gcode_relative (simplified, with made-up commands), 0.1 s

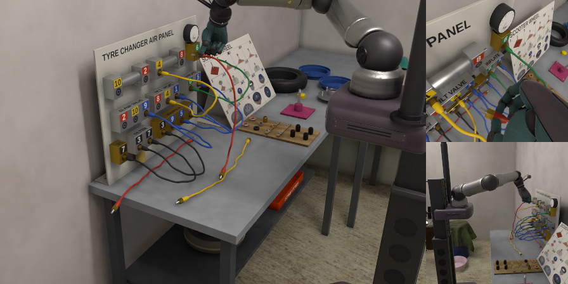R 604 22 1163, 21 40 -89, 35 -88 -32, 1, tips 18 35 106, 19 57 107, 7 45 62, -10 43 56, -22 41 51. Base. Camera -173 1310 1616, 44 -78 -45, -87 -50 1

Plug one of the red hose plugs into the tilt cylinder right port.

G91 G1 X8.5 Y-13.3 Z-8.2 A-0.7 B-1.5 C-3.7 S0.0
